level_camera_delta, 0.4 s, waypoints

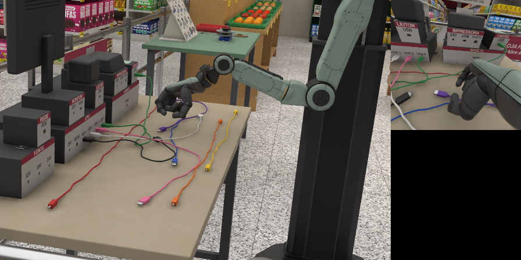R -52 535 1946, -25 88 -39, -86 -2 52, 11, tips 22 35 129, 24 78 131, 8 52 89, -14 48 80. Base. Camera 574, 2 28 96, 100 -7 0

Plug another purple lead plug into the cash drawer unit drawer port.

R489518478500500500501t500499500i500500500m500500500r500500500
